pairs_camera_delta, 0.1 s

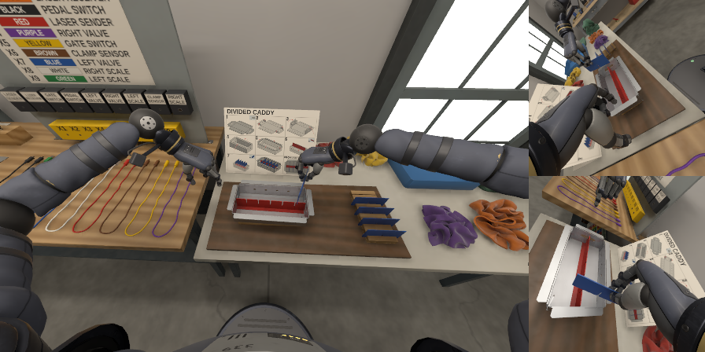R 141 5 603, -6 65 76, -88 -39 27, 0, tips 15 41 125, 24 52 125, 6 54 125, -10 42 56, -22 42 51. L -187 21 564, -1 68 74, -100 -6 4, 47, tips 15 -4 124, 15 -89 125, 7 -44 75, -10 -40 66, -21 -39 60. Base. Camera 1394, 0 -68 -74

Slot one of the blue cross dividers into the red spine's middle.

R: position x=-44 y=+4 z=-3 rotation rx=+0.0 ry=-6.1 rz=-6.6 thumb thumb_x=+1 thumb_y=+12 thumb_z=-4 index index_x=-2 index_y=-6 index_z=-2 middle middle_x=+0 middle_y=-5 middle_z=-2 ring ring_x=+0 ring_y=+0 ring_z=+1 little little_x=+0 little_y=+0 little_z=+0 | L: position x=+0 y=-1 z=+0 rotation rx=+0.1 ry=+0.0 rz=+0.0 grip=+1 thumb thumb_x=+0 thumb_y=+0 thumb_z=+0 index index_x=+0 index_y=+0 index_z=+0 middle middle_x=+0 middle_y=+0 middle_z=+0 ring ring_x=+0 ring_y=+0 ring_z=+0 little little_x=+0 little_y=+0 little_z=+0 | base forward=+0 left=+0 turn_left=+0.0
